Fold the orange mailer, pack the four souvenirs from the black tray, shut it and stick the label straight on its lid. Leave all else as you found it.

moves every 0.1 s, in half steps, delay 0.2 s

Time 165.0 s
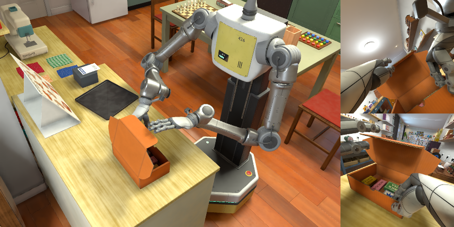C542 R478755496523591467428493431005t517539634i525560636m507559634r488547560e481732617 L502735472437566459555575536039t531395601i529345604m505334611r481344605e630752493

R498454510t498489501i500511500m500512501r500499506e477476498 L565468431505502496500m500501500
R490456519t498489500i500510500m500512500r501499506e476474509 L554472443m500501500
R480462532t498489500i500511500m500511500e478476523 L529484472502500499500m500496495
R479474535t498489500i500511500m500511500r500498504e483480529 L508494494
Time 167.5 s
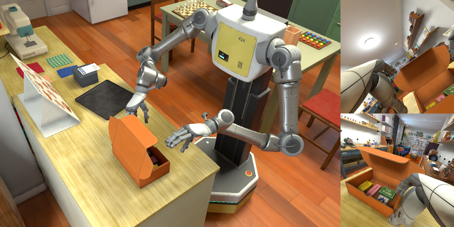C542 R474743502523591467428493431059t512513634i525589636m507588635r489543571e475725622 L516729457438568462557573538100t510501635i525385634m506384635r488381629e644743480

R484490505499502508500 L496500480500502500500t501493501i500506501m500505500r500505500
R460478512495504519500 L488500456502502499500t502490501i500509501m500508500r500508500
R449472516493504526500 L485500443503502497500t502490500i500509500m500510500r500510500
R449474516491504528500 L484498439502504496500t502490500i500509500m500510500r500510500
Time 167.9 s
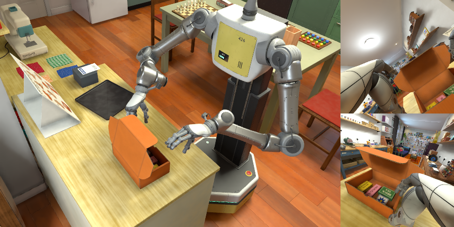C542 R472742502521592466428491431059t512513634i525589636m507588635r489543571e475725622 L516729455438568462557573538100t509506634i525390636m506389635r489389631e644743479

R450474515493504529500 L483498441502504496500t502490500i500510500m500510500r500510500
R449474516493504529500 L483498441500504497500t501494500i500510500m500510500r500510500e489464458
R449474513491504530500 L483498441500504497500t501495500i500508500m500505500r500506500e486462457
R448474509491504530500 L481496441502504496500t501496500i500503500m500505500r500505500e481464461
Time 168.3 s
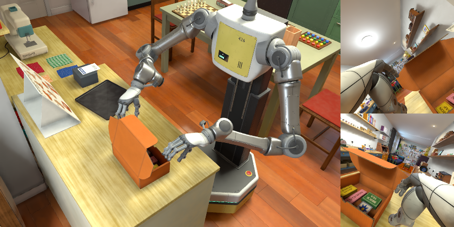C542 R460737505501592461430473434059t512513634i525589636m507588635r489543571e474724627 L511730442439571465560571538073t512492634i525403636m506402635r489402631e642737471

R447474502491506530500 L476492445502504496500t500499500m500501500r500504500
R448476496491506530500 L470490447502504496500t500490499i500505499m500504499
R450478486491504530500 L465488454502504496500t500499500i500501500m500502500
R451480478491504530500 L460484457502504496500t500501500
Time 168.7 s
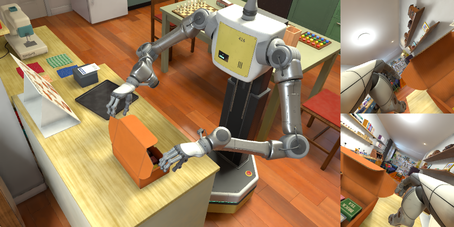C542 R447731506480587456436454438059t512513634i525589636m507588635r489543571e474724630 L507729429440573468563568536061t512487634i525410636m506409635r489410631e639729462

R453480471492504525500e502506468 L457480460500502497500
R457480466494504518500 L454478465500502497500
R468480457496502511500 L451480481
R482484453 L451482496
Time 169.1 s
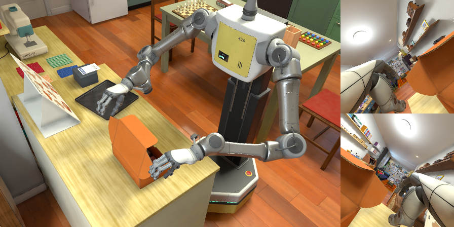C542 R435727502461579452446438443059t512513634i525589636m507588635r489543571e475726626 L498727419441575470566566535058t513486634i525411636m506411635r489411631e630721456

R494488467 L467488504
hold
L501496504
hold
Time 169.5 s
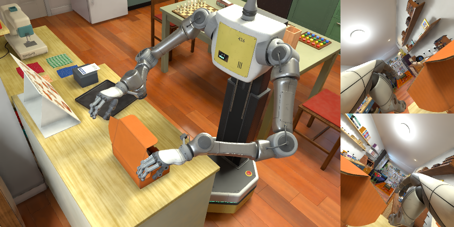C542 R430724492457576451448435445059t512513634i525589636m507588635r489543571e474725616 L488724416442576471567565535059t513486634i525411636m506411635r489411631e620717454

R503498500
R503498495 L495498504
R506498488 L488496507500502500500
R506496485499498498500 L484496513503502500500
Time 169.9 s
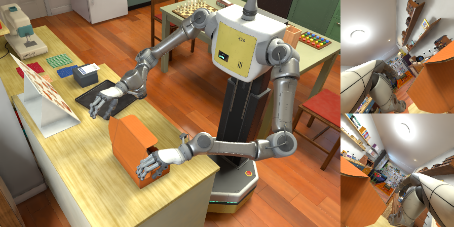C542 R430723492457576451448435445059t512513634i525589636m507588635r489543571e475725616 L488723417441576471567565535059t513486634i525411636m506411635r489411631e620717454

R509494485 L486496514503502500500
R515498493 L494498515
R520502502500502500500 L505500519497500500500
R523504507501504502500 L512504521497498500500e504506505
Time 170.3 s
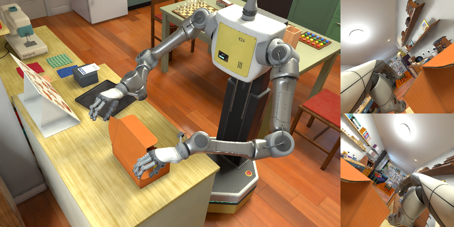C542 R431723489458576450448435445059t512513634i525589636m507588635r489543571e475725613 L485723419441576473567565535059t513486634i525411636m506411635r489411631e617717454

R523502507503504503500 L512504521497498500500e505506503
R523504507503502503500 L514504520496496498500e503510507
R523506507504502502500 L513506523496496498500e502514509
R531506506505504503500e507508492 L513506528496496498500e500518513
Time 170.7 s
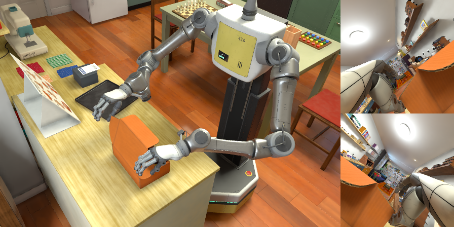C542 R436724490455576452448435445060t512512634i525589636m507588635r489543571e477727613 L486724423442576470567565535059t512487634i525411636m506411635r489411631e620719455

R538508503504506505500e513512487 L512508537496494498500
R544508498t501504500e517516483 L508506542
R543508493t501505500e517518483 L504506543500498500500t501496500
R527504496t501505500e511512486 L503504529t501495500
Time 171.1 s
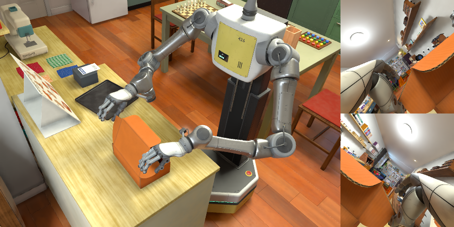C542 R440726492452576456449435444062t512510634i525589636m507588635r489543571e478728613 L489726427444576466568565534062t512490634i525411636m506411635r489411631e621722457

R512500498500502500500e505504491 L500498513
Re502500493 L499496506
hold
hold
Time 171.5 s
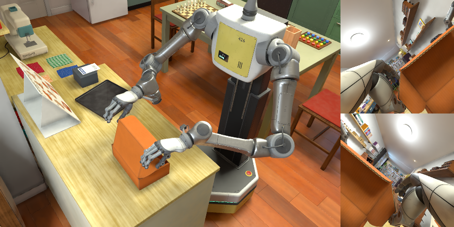C542 R446727491451576457448435444058t513514634i525589636m507588635r489543571e480731611 L490727432445576465568565535059t512487634i525411636m506411635r489411631e622724459

R516500492499502498500 L496498511t500497501
R529502482500502497500t500501500 L491500520502502499500
R532502476 L490502529
R532500476 L488500533t500498500
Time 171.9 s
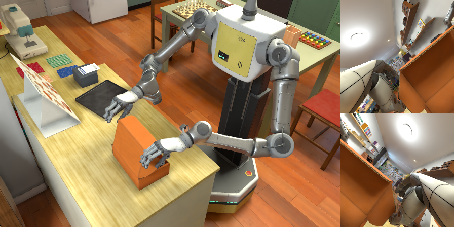C542 R448727490452576457447435445058t513515634i525589636m507588635r489543571e482732609 L490727433445576466568565535059t513486634i525411636m506411635r489411631e621725459

R530500476t500500499e509504467 L485500535
R527500476e508500468 L484498534t500499499i500501499
R517500486i501499500 L490498523
R507496497t500501500 Lt500499499
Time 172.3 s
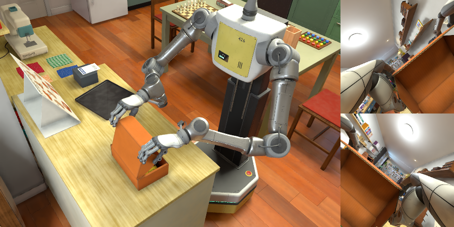C542 R454728485452577457447436445059t513514634i525589636m507588635r489543571e484733604 L487728439445576467568564534058t513486635i525411636m506411635r489411631e618726461

Ri500499500 Lt500499500
Rt500501501
R501498502
R501500502497498497500t500503501i500498500m500497500 L501498502503502500500t500497500i500502501m500502500r500502500
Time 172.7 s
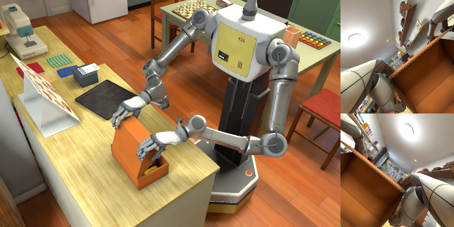C542 R455728483452577457447436445059t513513633i526588636m507588635r489543571e484733602 L486728442445576466568564534058t513486634i525412635m506411635r489411631e616727462

R499502506491488489500t500502500i500499500m500499500 L504502499513512503500t500499500i500500501m501500500r500504500
R498506510488478482500t500509499i500496499m500496499r500500499 L509506498521520506500t500494500i500503500m500502500
R497508513486474480500t501515498i499493499m500494498r500500497 L510508500525524508500t501487498i500507499m500503499
R499508511485474479500t501517497i499492499m500493498r500500497 L511510501525526508500t501482497i499510499m500505499r500502500
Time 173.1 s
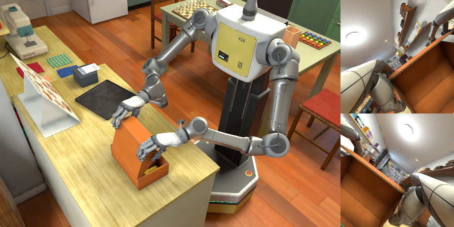C542 R456728483459577452447437444056t513514634i526587636m507586635r489543571e484733604 L486729442442577474570563534057t513486634i525412636m507412635r489414631e618726461

R503514513485472479500t501515497i500491499m500492499r500500497 L513514503523526507500t501485497r500503500
R506520513486470480500t500510499i500492500m500494500r500500497 L514520504522526505500t500488498i500509499m500506500r500505500
R511526514489472483500t499503500i500495500m500497501r500500497 L516524507521528506500t500494499r500507500
R511530514489474486500t499501501 L518530509516526507500t499497500m500504500r500506500
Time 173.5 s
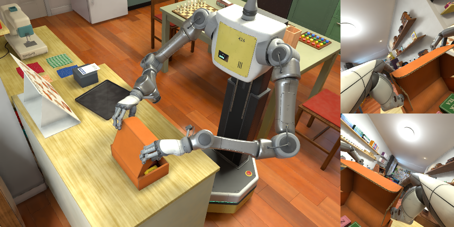C542 R456731485482576438449439439033t515529632i525580635m507577633r489544567e481732615 L488732443436577500573561531037t515471632i524420635m507417634r489417631e625721456

R513534513487478490500t499497501i500499500m500502501r500500501 L518534509513522510500t499500501i500503500r500505500
R513538513486482496500t499493501i500503501m500504501r500500505 L515536509509520511500t499502501i500502500
R512538511486484501500t498491501i500504501m500505501r500500506 L515540509503516513500r500503500
R509534511485488504500 L512536508499510514500m500501501
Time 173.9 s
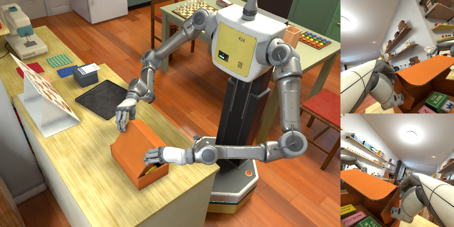C542 R460738487501571430455438436032t515529633i525577635m507577635r489543566e481732624 L491738445433571520574563525032t515471633i525423635m507422634r489424631e630715452

R505520506t499495500 L508522507499504508500t499502501i500501501
Rt499497500
Li500501500
Lt500501500m500499500
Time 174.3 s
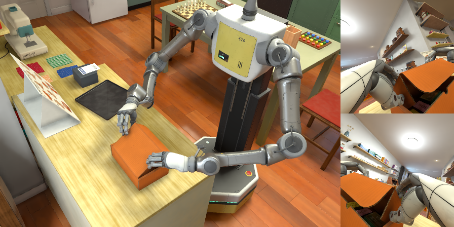C542 R461744489505566425461432438045t514520634i525581636m507581635r489543571e487737627 L493744446429566525570568520034t515473634i525423636m507422635r489427631e631719454

hold
L501494504501500492500t500502500i500499500m500498500r500499500
L504484505504496479500t499506500i500495500m500495500r500493501
Rt500501500 L507474505507494471500t498510500i500491500m500492500r500487500
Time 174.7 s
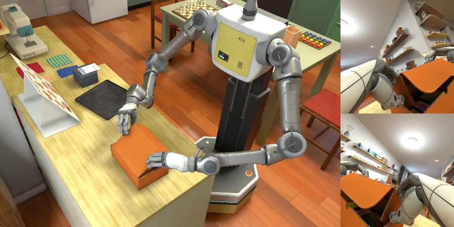C542 R461744488505566425461432438046t513519634i525581636m507581635r489543571e487737627 L493744446429566525571568520036t515474634i525422635m507422635r489427631e631719454

L511474507508494465500t498510500i500491500m500492500r500487500
Rt500502500 L511472507508494465500t499508500
Ri500499499 L509472505506494467500t499505500
L510474502506494467500t500501500
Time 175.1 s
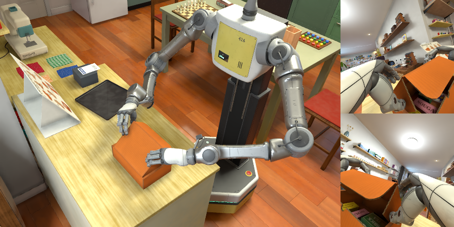C542 R461744488505566425461432438047t513519634i525582636m507581635r489543571e487737627 L495739447447580527584547527057t513486634i525412635m507412635r489412631e631699444

Rt500502500i501498499 L510474502507494464500
L512476508503492469500t500502500i500497500m500497500r500497500e464394481
Ri500497500 L516476513497488477500i500496500m500496500r500496500
L520478522489484486500
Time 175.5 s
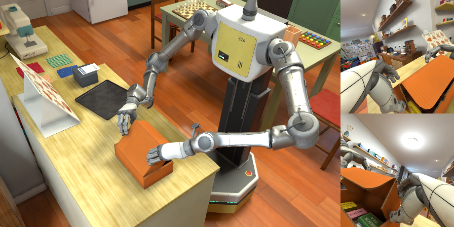C542 R461744488505566425461432438045t514521634i526582635m507581635r489543571e487737627 L498735448464589528591526533059t512487634i525412635m507412635r489412631e626681438

Rt500499500 L525480528481482495500
L512486537478482502500t500499500i500502500m500502500r500501500
Ri500501500 L487492544483482501500
L469498551486484499500t500497500i500503500m500503500r500503500
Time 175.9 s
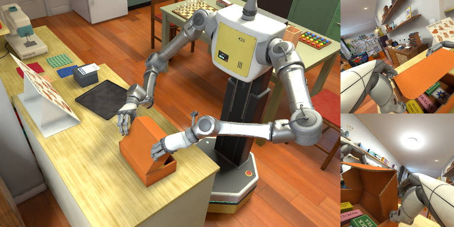C542 R461744488505566425461432438043t514521634i526579635m507581635r489543571e487737627 L502732452469594515588522542065t512489634i525408635m507408635r489408631e627676437

L462500554487486497500t500496500m500501500r500505500e432526511
L459504554486490501500t501483498i499508499m500504499r500505500e430528515
Rt500501500 L461512550485494507500t502472496i499514499m500507499
L469514538488498507500t502473496i499515499
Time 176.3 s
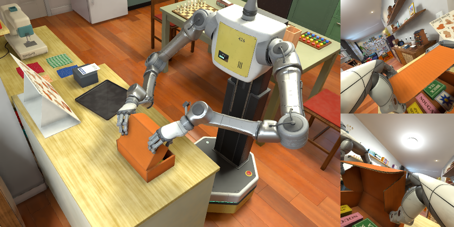C542 R461744488505566425461432438046t513520634i526582635m507581635r489543571e487737627 L496731461468595502583527550061t512488634i525411635m507411635r489412631e618683439

Ri500500501 L479508528494498505500t501482498i499509500m500503500
R520502489 L487504519500498500500t500490500i500505500m500499500
Rt500502500 L489504514t499495500i500502500m500498500
Rt500503500 Lt499497500i500501500m500497500
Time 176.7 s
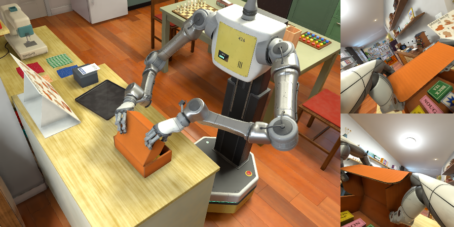C542 R459743490509564424459432439046t513519634i526581636m507581635r489543571e486736628 L492733465463593494580536548050t513481633i524414635m507415635r489414631e612690442

Lt500497500i500499500m500497500
Lt500496500
R512502493505504509500t500500499i499502500m500502500 L493494508t501489500i500502500m500501500
R503500503501502504500t500499500i499502499 L502494499498498501500t502476498i500509499m500504499
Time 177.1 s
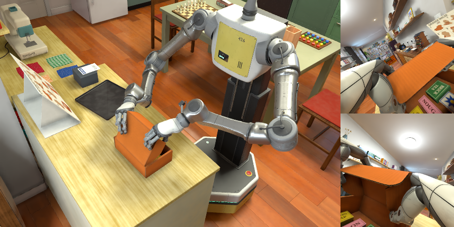C542 R460743490509564424459433439045t514520634i526581636m507581635r489543571e486736628 L492734466463593495581535548061t512489633i524412635m507412635r489414631e612691442

R494494512501502502500i500502499m500502500 L507494492498500504500t503464495i499516498m500508499
R494486518507504502500 L507498489500504510500t501471495i499518497
R496480521509506505500t500501500i500501500 L505500491503508516500t500480496i499524496m500510499r500502500
R499476521509506505500 L508504491502510519500t499491499i500516498r500506500
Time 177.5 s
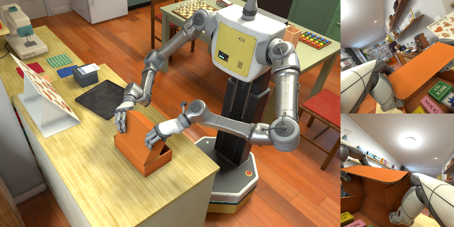C542 R459743491510564424458434438050t513518634i525583635m507583635r489543571e485735629 L493733465460592495580538546036t516468631i524415635m507416634r489414631e614691442

R501476520511504504500 L508504491504510520500t498501501i500510499m500505500r500509500
R502474519511504504500i501500500 L507506489504512520500t497507502i500505499m500501501r500509500
R504474517511504504500e467460514 L506508488505514522500t497509502i500503499m500499501
R507472518511504504500 L506508488503516523500t498506502i500503500m500501501r500504500
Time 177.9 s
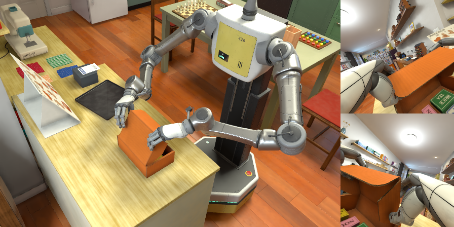C542 R458738496505570429458437435050t513518634i525584635m507584635r489543571e480730634 L493732462447585500577548542020t517460631i524423635m507424634r489422631e622698443

R507478515511504504500 L507508489502514522500t498505502r500504500
R503486507t500499500 Lt499504501i500501500m500501500
Lt499503501i500501500m500501500r500503500
hold
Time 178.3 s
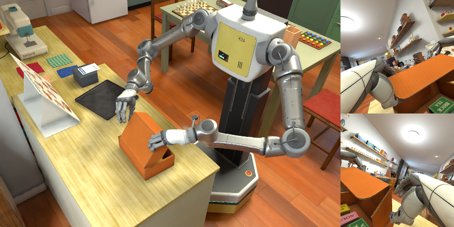C542 R459734499501575434457441432049t513519634i526584635m507584635r489543571e474722637 L494733460436576507573558536027t516468633i524425635m507425635r489428631e630708448

hold
R511506504494500502500t500497500i500502500m500503500 L507506505495500507500t500502500
R522516508488498504500i500503500 L512512508491500515500e518558535
R526520510485498507500 L514516511488500517500e521572548
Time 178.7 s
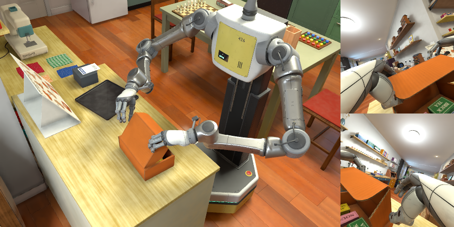C542 R459733499501575434457441432050t513518634i526584635m507584635r489543571e474721637 L494733460435575507572559535028t515470634i524425635m507426635r489430632e631710449

R525518508485500507500 L514516511488500517500e518580557
R525520508484500505500 L513516510488500517500e515586570
R525520508484500505500 L510518510488500517500e511590581
R525520508485500507500 L510518510488500517500e506592596
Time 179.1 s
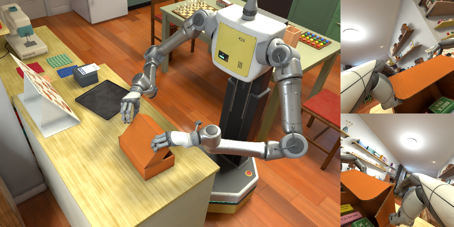C542 R464738501498567426461431439055t513515634i526587635m507586636r489543571e488736639 L496736462425566501564571529029t515471633i524425635m507426635r489430631e636727461

R522520508487498506500 L511518507489500514500e499588604
R514512504491498505500 L508512504492500509500e496558575
L504506502e496526534
Le496508511
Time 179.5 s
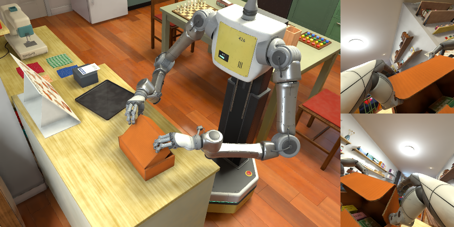C542 R468741502496560420464424445055t513515634i526587635m507586636r489543571e499744639 L498739463419559497557579524029t515471633i524425635m507426635r489430631e638741475

hold
R501498502
Li501500500m500499500
R502504499 Lt499506501i501496501m500495501r500495500
R499512496 Lt498514501i500489501m500488501r500488501
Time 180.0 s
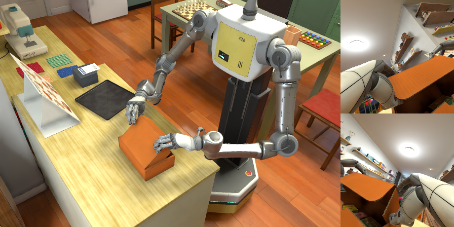C542 R468742502496559420465424446055t513515634i526587635m507586636r489543571e501746638 L498740463419558496556579523029t515471633i524425635m507426635r489430631e638743479

R500514497 Lt497518500i500485500m500484500r500483500
R500512500 Lt497516500i500488500r500486500
R501510502t500498500 Lt498512499i500494499r500489499
R501512502 L502498499
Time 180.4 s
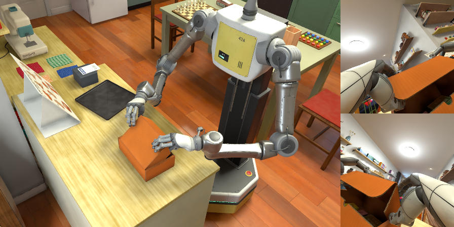C542 R468744501496559420465424446053t513517634i526587635m507586636r489543571e502746638 L498740463419558496556579523057t513485634i525412636m507411636r489415632e638743479

Rt499494500i499498500 L508498491t499504500
Rt499492500i499497500 L516498479
Rt498490500i499496500 L520498474t500501500
Rt498489501i499495501 L520498474
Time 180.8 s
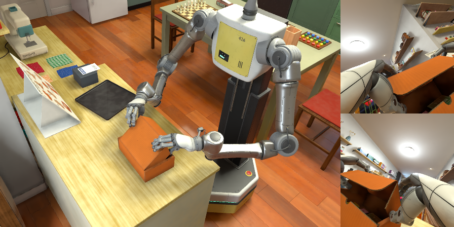C542 R468745501496559419465424446051t514521633i526590635m507587636r489543571e503747637 L499740462419558496556579524069t511494634i525408635m507408635r489407631e638744479

Rt498488501i500494500 L521498475t500498500
Rt498487501i500494500 L519496479502500499500t501497500
Rt498486501 L511490491508504488500t501496500
Rt497485501i500495500 L507488502514510476500
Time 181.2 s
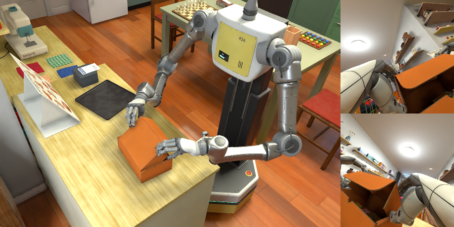C542 R468745501496559419465424446051t514520633i525588636m507587636r489543571e503747637 L504740456419559496556579524069t511493634i525408635m507408635r489407631e642742478

Rt497484501 L508488504518510468500
Rt497483500 L510490502519510466500
Rt497482499i500496499 L510488502519510466500
Rt497481499 L509486508518508468500
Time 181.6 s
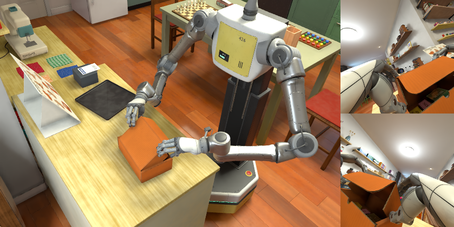C542 R468744501496559419465424446051t513520634i525587636m507587636r489543571e503747637 L505738457430571508570565528066t512491634i525408635m507408635r489407631e644722458

Rt497481499 L510480515510500468500e459348440
Rt497480500 L512476521504492466500e451342452
Rt497480500 L515474524498486466500e448352468
Rt497479499 L516476526496486467500
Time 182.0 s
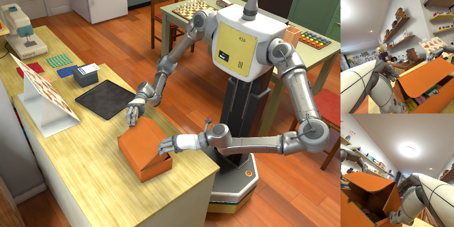C542 R468744501496559420465424446052t513519633i525586635m507587636r489543571e503747637 L508736459449584518584544532066t512491634i525408635m507408635r489407631e639690441

Rt497478499 L511486520495490478500
Ri500498500
Rt498493500i500497500m500497499
Rt499504500i499495500m500494499r500500497
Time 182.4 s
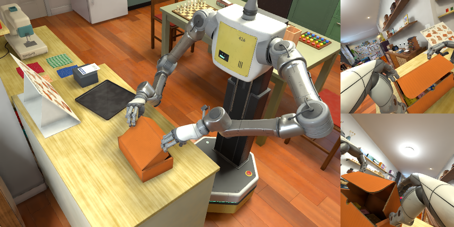C542 R468744501496559419465424446052t513517633i526585635m507587636r489543571e503747637 L511732463464592512587529540067t512491634i525408635m507408635r489407631e630666437

Rt500512499i499492499m500492498
Rt499507499i499493499m500495499r500500497
Rt500505500i500491500m500494500r500500497 L500498503
Rt498489501i501504501m500507502r500500503 L500498503
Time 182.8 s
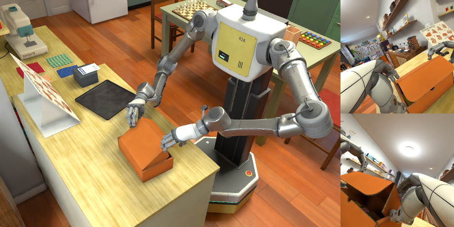C542 R468745501496559420465424445040t515525633i525582635m507580634r489544568e503747637 L511733463464593512587529539067t512491634i525408635m507408635r489407631e630665437

Rt497485501i500507500m500511501
Rt498488501i500509500m500510501 L500498503
Rt498488501m500503500
Rt498487500i500501500m500499500
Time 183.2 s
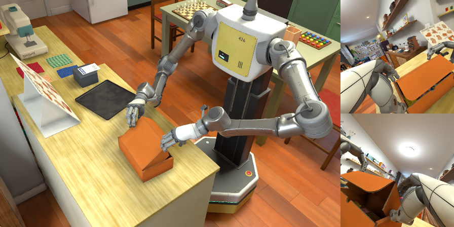C542 R468745501496559419465424446049t514522633i526587635m507587635r489543571e503747637 L511732463464593512587529539067t512491634i525408635m507408635r489407631e629665437

Rt498486500i500498500 L500500503t500498500i500502500r500501500
R502506499t497484500 L485498510500498497500t500497500r500505500
R503510497t497484501i500498500m500499500 L464494519498494494500t500491500i500505500m500502500r500506500
Rt497483501 L453494538492490493500t500492500
Rt497481501i500498500 L455498552486488496500t500492500i500505500m500504500e412502509
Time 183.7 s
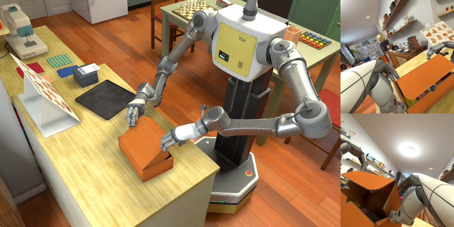C542 R468745501496559420465424446051t514521633i526588635m507588635r489544571e503747637 L510732463464593512587528540065t512489634i525409635m507408635r489409631e628665437

Rt497480500i500497500 L459506557484490500500t500492500i500506500m500505500e413514514
Rt497478500 L461514550485494504500t500492499i500506500m500505500r500505500e427526515
R500512500t496477500 L473516530486500514500t500491499i499507500m500505500r500507500
Rt496476499i500497500 L489514509486506524500t500494500i500505500m500505500r500507500
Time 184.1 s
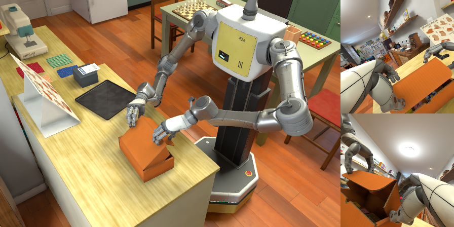C542 R468745501496559419465424446050t514521634i526589635m507587635r489544571e503747637 L500732473467594502585529544050t514480634i525416635m506412635r489413631e611666438

Rt496475499 L497512497487508531500t500497500r500506500
Rt496473499i499500500 L501512494486510534500t500497500i500504500m500504500r500505500
Rt496473499i500501500 L499514496486510534500t500496499r500504500e538572508
Rt496473499 L498516494486510534500t500495499i500504499m500503499r499503500e534568511
